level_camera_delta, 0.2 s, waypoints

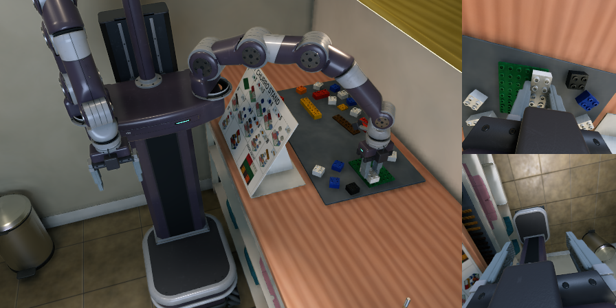R -343 751 765, 0 100 0, -96 0 -27, 94. L 393 925 931, 0 100 0, -95 0 -30, 30. Base. Camera 975, -4 66 75, 100 6 0

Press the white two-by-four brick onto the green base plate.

R500500500500500500500 L500503502500498500470 B500500500
